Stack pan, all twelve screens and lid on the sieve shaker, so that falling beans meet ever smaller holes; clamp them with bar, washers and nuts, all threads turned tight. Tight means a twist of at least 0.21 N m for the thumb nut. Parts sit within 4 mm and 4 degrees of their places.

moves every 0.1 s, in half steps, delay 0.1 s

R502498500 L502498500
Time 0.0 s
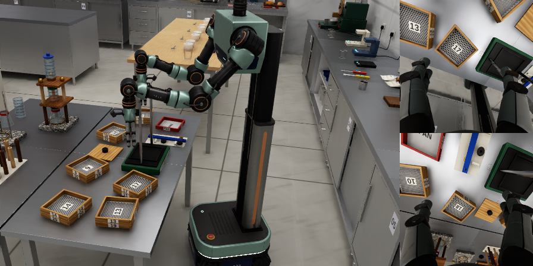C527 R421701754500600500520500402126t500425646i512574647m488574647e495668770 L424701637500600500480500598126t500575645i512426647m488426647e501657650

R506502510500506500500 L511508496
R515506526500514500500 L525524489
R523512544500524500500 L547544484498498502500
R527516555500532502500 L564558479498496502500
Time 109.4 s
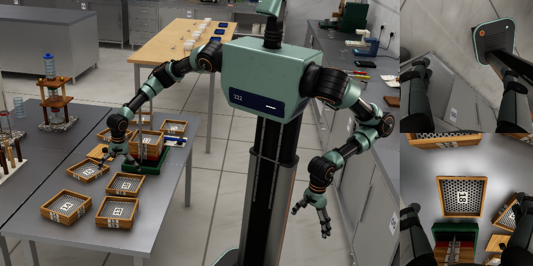C527 R412734621499600500400499507126t500408635i512591636m488590636e462637670 L606727529500600500440500580126t500575645i512426647m488426647e666644574

R477422448500488500500
R481436457500492500500
R488456471500494500500
R495476485
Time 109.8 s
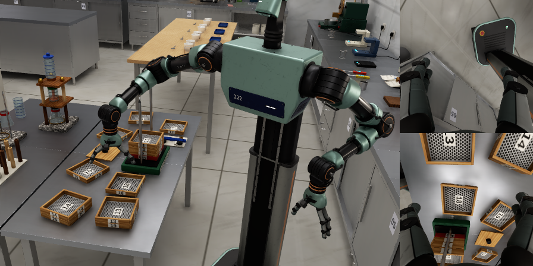C527 R407720611500600500400500500126t500408635i512591636m488590636e455630667 L606727529500600500440500580126t500575645i512426647m488426647e666644574

hold
hold
hold
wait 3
R502500498
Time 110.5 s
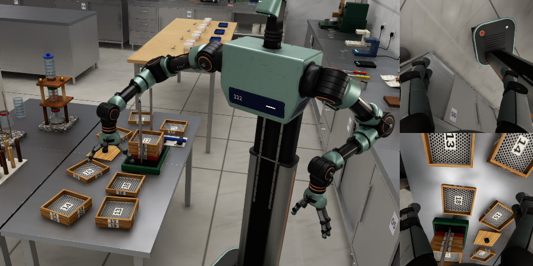C527 R406718610500600500400500499126t500408635i512591636m488590636e454630666 L606727529500600500440500580126t500575645i512426647m488426647e666644574

hold
hold
hold
B500498498
B502491490
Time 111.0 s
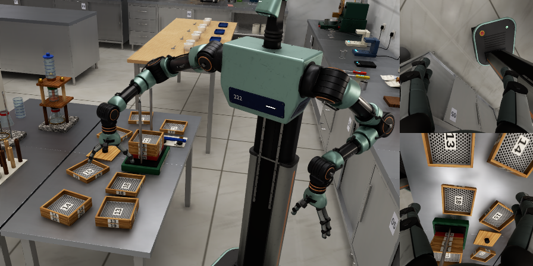C527 R407719610500600500400500499126t500408635i512591636m488590636e454630666 L606727529500600500440500580126t500575645i512426647m488426647e666644574

B504480479
B505469466
B506459456
B507450446
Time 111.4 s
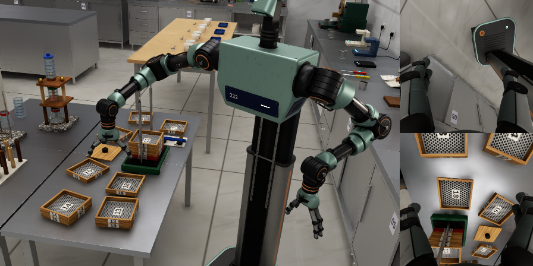C527 R402717621499600500400499504126t500408635i512591636m488590636e452630676 L597728530500600500445500583126t500575645i512426647m488426647e659643572

B508442438
B508437433
B509434429
B509432426
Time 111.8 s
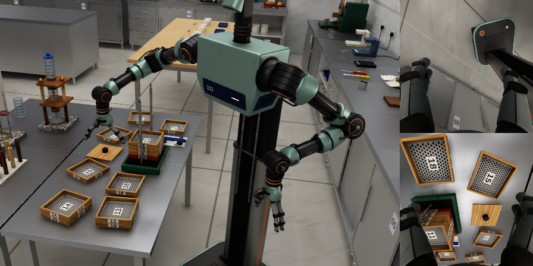C527 R388719663500600500402500522126t500408635i512591636m488590636e447630707 L563727539500600500460500592126t500575645i512426647m488426647e633644569

B508433427
B508433428
B508438433
B507446441
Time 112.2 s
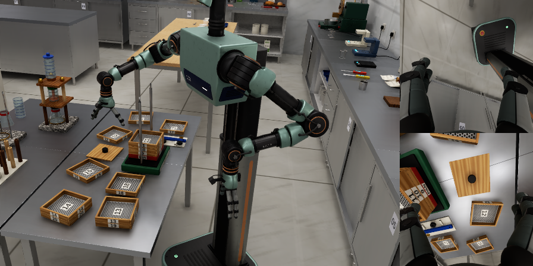C527 R382718716500600500409500542126t500408635i512591636m488590636e450630747 L526727557500600500481500598126t500575645i512426647m488426647e601644571

B506453448
B505462457
B504472469
B503484482
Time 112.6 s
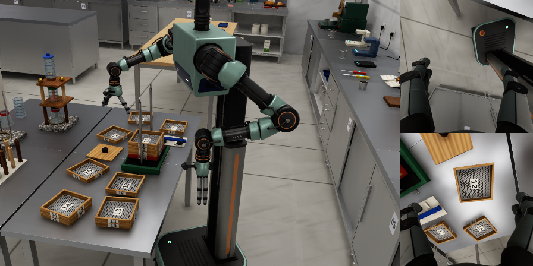C527 R385719755500600500417500556126t500408635i512591636m488590636e457630774 L503727575500600500496500600126t500575645i512426647m488426647e579643577

hold
hold
hold
hold
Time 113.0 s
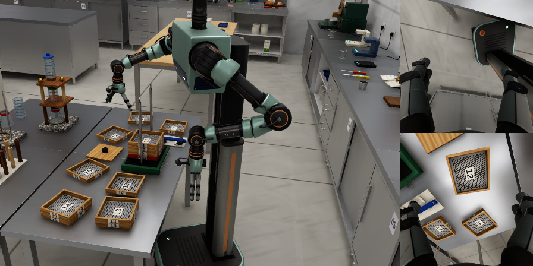C527 R387719763500600500419500559126t500408635i512591636m488590636e459630780 L499727579500600500499500600126t500575645i512426647m488426647e574643578

hold
hold
hold
hold
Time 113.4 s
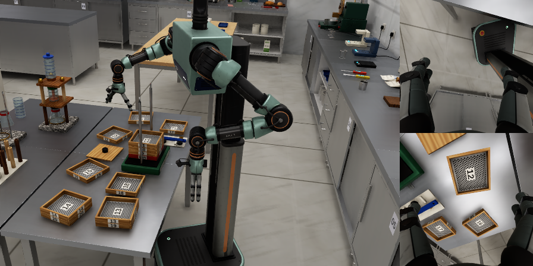C527 R387719762500600500419500559126t500408635i512591636m488590636e459630779 L499727579500600500499500600126t500575645i512426647m488426647e574644579

hold
hold
R500500498
R496516499500498500500
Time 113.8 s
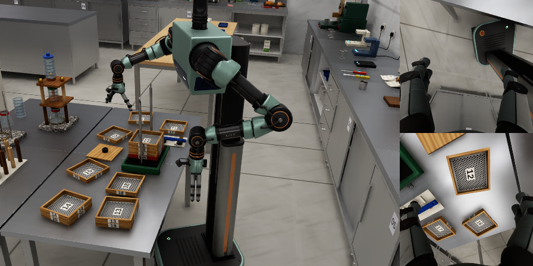C527 R387718762500600500419500559126t500408635i512591636m488590636e459630779 L499727579500600500499500600126t500575645i512426647m488426647e574644579

R492536498500496500500
R487558493500494500500
R484570490500494500500
R480582487500492500500
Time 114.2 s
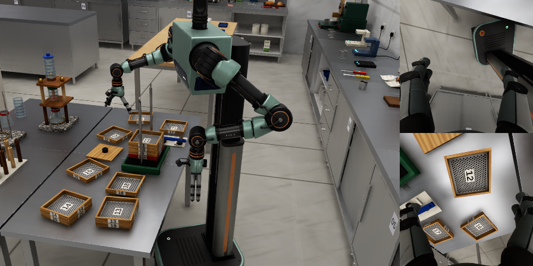C527 R385725762500600500417500556126t500408635i512591636m488590636e460642773 L499727579500600500499500600126t500575645i512426647m488426647e574644579

R480584489502490500500
R482582490502492500500
R484576490502492500500
R487556493
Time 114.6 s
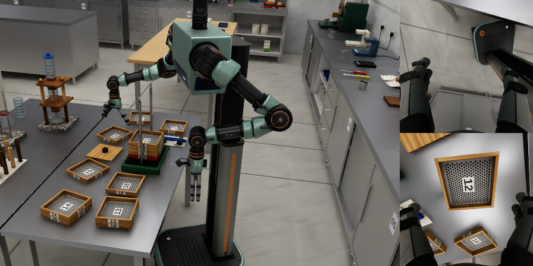C527 R381743760501600499414501551126t500408635i512591636m488590636e455658758 L499727579500600500499500600126t500575645i512426647m488426647e574644579

R493538494502496502500
R497520497
R500504498500498500500
hold
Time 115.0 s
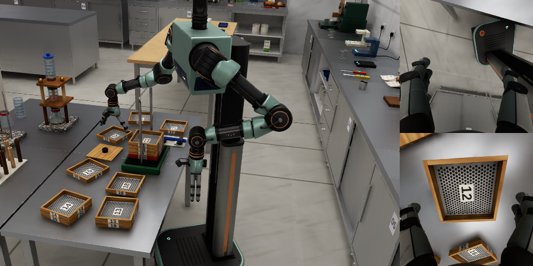C527 R379753759500600500413500548126t500408635i512591636m488590636e451662751 L499727579500600500499500600126t500575645i512426647m488426647e574644579

hold
R500498500
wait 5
R502498502
hold
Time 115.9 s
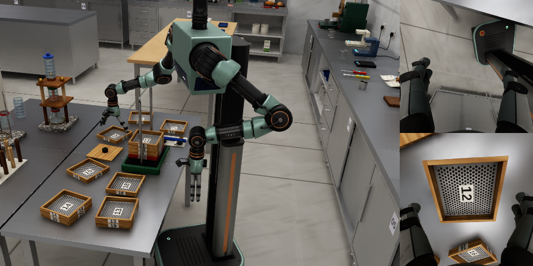C527 R379753759500600500412500548126t500408635i512591636m488590636e451662750 L499727579500600500499500600126t500575645i512426647m488426647e574644579

hold
hold
R500510500
R500524500
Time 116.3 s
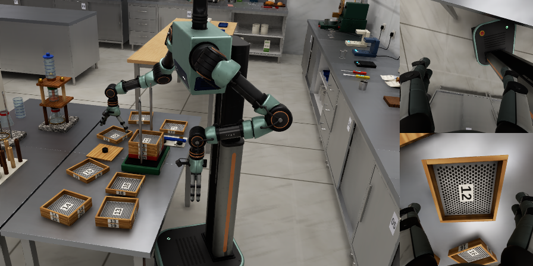C527 R379753759500600500412500548126t500408635i512591636m488590636e451662751 L499727579500600500499500600126t500575645i512426647m488426647e574644579

R500534498
R500534500502502502500
R500534500
R502526500
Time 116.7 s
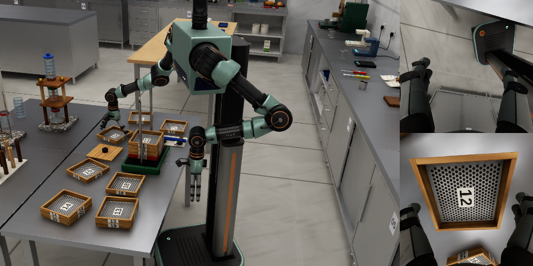C527 R379760759500600500413500549126t500408635i512591636m488590636e448663747 L499727579500600500499500600126t500575645i512426647m488426647e574644579

R502516498
R502504500
hold
hold
Rt500505504i500495504m500495504
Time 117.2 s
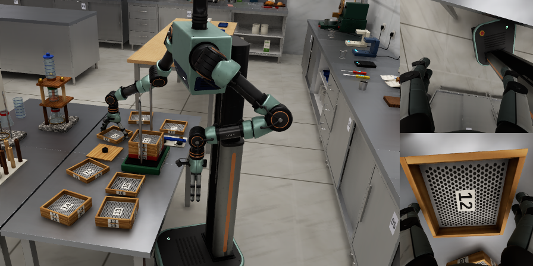C527 R379763759499600500413499549126t500408635i512591636m488590636e445664744 L499727579500600500499500600126t500575645i512426647m488426647e574644579

hold
Rt500505504i500494504m500495504
Rt500506504i500494504m500494504
Rt500501501i500494504m500494504
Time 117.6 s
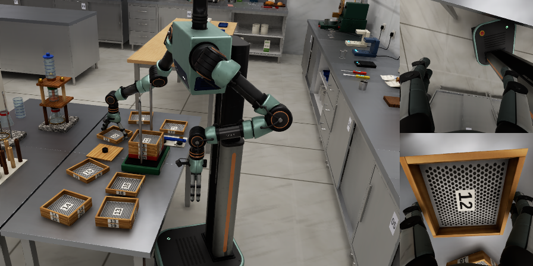C527 R379763759500600500413499549126t500413638i512586639m488585640e445664744 L499727579500600500499500600126t500575645i512426647m488426647e574644579

Ri500495503m500498501
Rt500508504m500495503
Rt500520509i500488505m500486506
Rt500532511i500479507m500477508
Rt500534511i500476508m500474509
R500488500t500534510i500476508m500473508
R498464500500498500500
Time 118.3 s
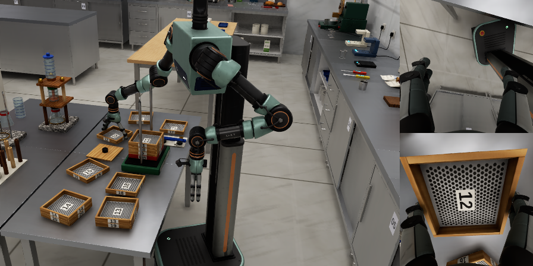C527 R379763759500600500413499549126t500417640i512582642m488582642e446664744 L499727579500600500499500600126t500575645i512426647m488426647e574644579

R491432502500496500500i500476508
R483406504498494500500
R474392509500492500500
R465388511500488500500
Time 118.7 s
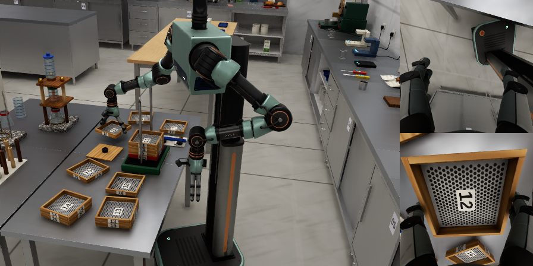C527 R377751760500600500412500547126t500417641i512582642m488582641e450661751 L499727579500600500499500600126t500575645i512426647m488426647e574644579

R463390512500486500500
R459390511498486500500
R461392512498488498500
R463396512500488500500
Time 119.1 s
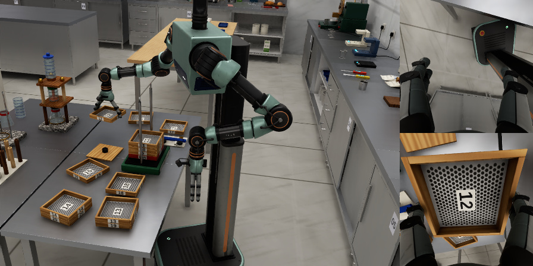C527 R369728762500600500408500538126t500417641i512582641m488582641e447653759 L499727579500600500499500600126t500575645i512426647m488426647e574644579

R469408510500490500500
R478430507500492500500
R485454505500494500500
hold
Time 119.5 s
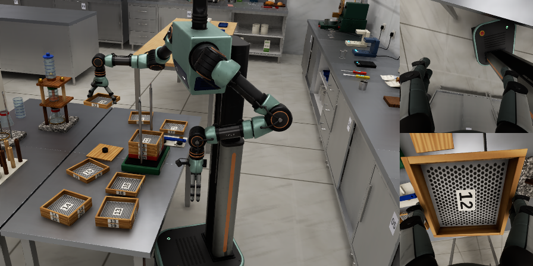C527 R362710765500600500405500531126t500417641i512582641m488582641e441647762 L499727579500600500499500600126t500575645i512426647m488426647e574644579

hold
R502498498
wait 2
R502496498
hold
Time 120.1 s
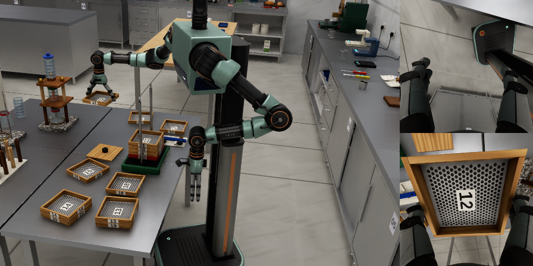C527 R361707765500600500405500530126t500418641i512582641m488582641e440646762 L499727579500600500499500600126t500575645i512426647m488426647e574644579

R502496498
Rt500532510m500472509
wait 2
R502496498 B499503500
B496511500
B492522500
B488534500
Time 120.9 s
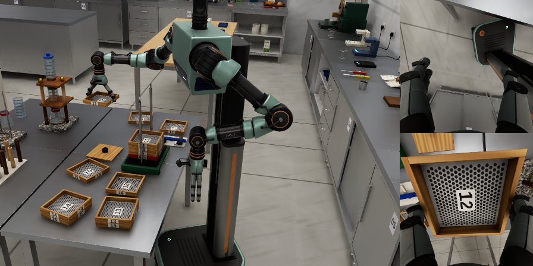C527 R362708763501600499405501530126t500417641i512582641m488582641e441646761 L500727577500600499499501600126t500575645i512426647m488426647e575644577

B484545500
B481553499
R505494495 B478559499
B478561500
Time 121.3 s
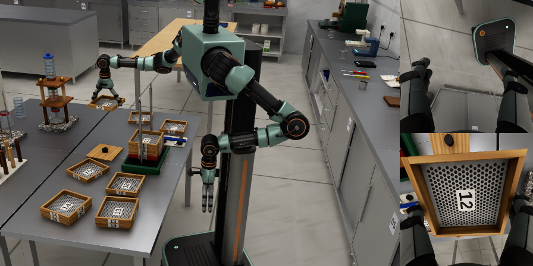C527 R375707746500600500405500530126t500417641i512582642m488582641e453646746 L513727560500600500500500600126t500575645i512426647m488426647e586643561

B477563500
B478561499
B479557499
B482550500
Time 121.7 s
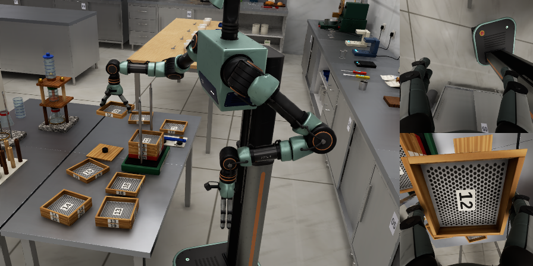C527 R392707724500600500405500530126t500417641i512582642m488582641e469646723 L529727537500600500500500600126t500575645i512426647m488426647e602644540

B485542500
B489531500
B493520500
B497508500
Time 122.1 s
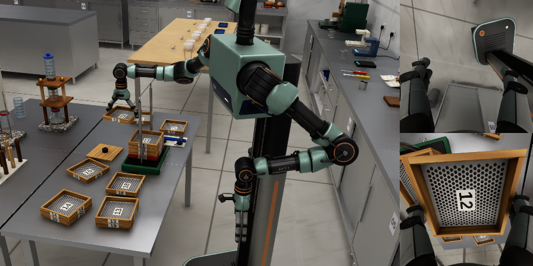C527 R402706708500600500405500530126t500417641i512582642m488582641e481646707 L540727522500600500500500600126t500575645i512426647m488426647e614644524

hold
hold
hold
hold
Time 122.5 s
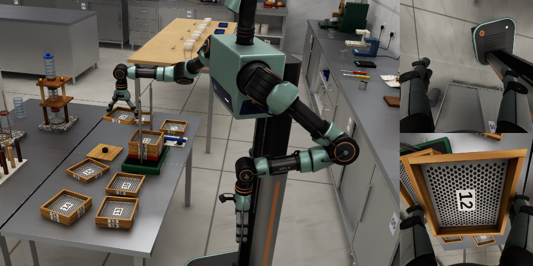C527 R402708709500600500405500530126t500417641i512582642m488582641e482646706 L539727523500600500500500600126t500575645i512426647m488426647e615644522

hold
R515502477500492500500
R527514463500484500500
R544524450500480500500
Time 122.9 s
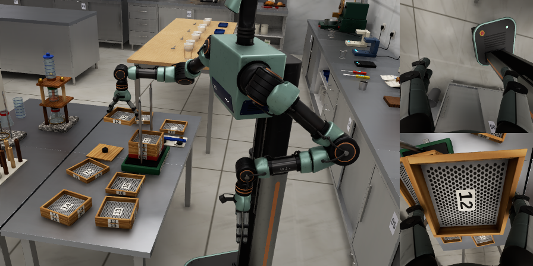C527 R404708706500600500404500527126t500417641i512582642m488582641e482646706 L540727522500600500500500600126t500575645i512426647m488426647e615644522

R557528447500482500500
R571530454500488500500t500531509m500471509
R581528469
R585528478
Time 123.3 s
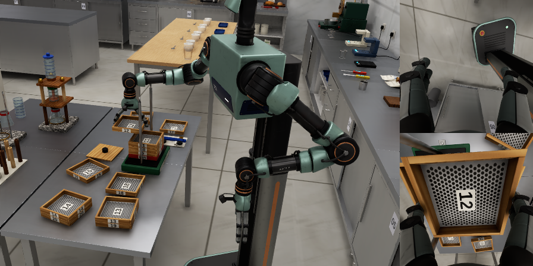C527 R417715696500600501401500516126t500417640i512582642m488582641e493648710 L540727522500600500500500600126t500575645i512426647m488426647e615644522

R583528484
R570524487
R553518491
R528508494
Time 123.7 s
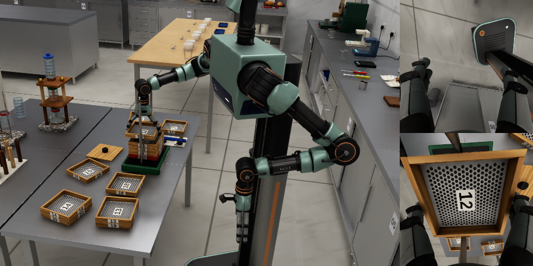C527 R433721693500600500401500516126t500417640i512582642m488582642e503640718 L540727522500600500500500600126t500575645i512426647m488426647e615644522

R509500498
R500498498
hold
hold
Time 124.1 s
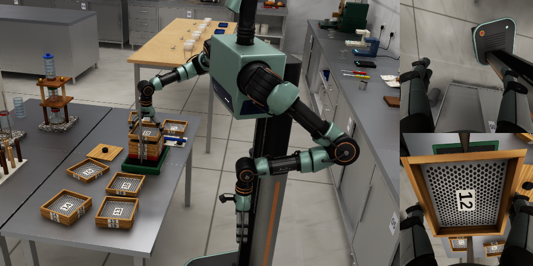C527 R435722693500600500401500516126t500417640i512582642m488582642e505637720 L540727522500600500500500600126t500575645i512426647m488426647e615644522

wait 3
R500498500
hold
R500498500
hold
hold
R500504500
R498512502
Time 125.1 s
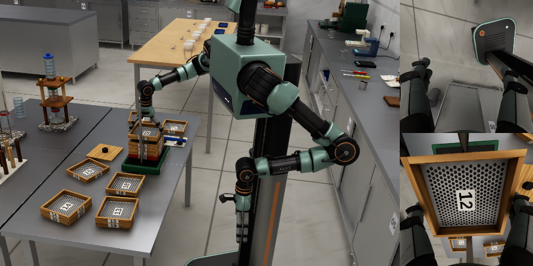C527 R435722693500600500401500516126t500417640i512582642m488582642e505638720 L540727522500600500500500600126t500575645i512426647m488426647e615644522

R498514500
R500512500
R500510500
R502510500
